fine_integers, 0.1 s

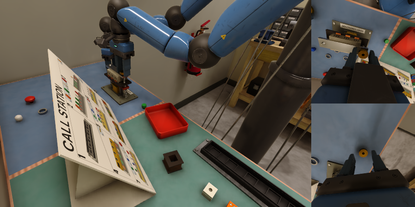R 645 -250 44, 1 0 -100, -29 -96 0, 50. L 538 -39 138, 0 0 -100, -72 69 0, 38. Base. Camera 404 579 440, -1 -80 -60, -100 -2 5
64452,-24989,4400,-31041,4635,-85,4976,53840,-3854,13820,-12280,28882,32,3781,0,0,0

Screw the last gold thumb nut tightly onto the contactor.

64450,-24995,4400,-31039,4635,-85,4976,53824,-3808,13820,-18742,25193,48,3780,-1,-4,1
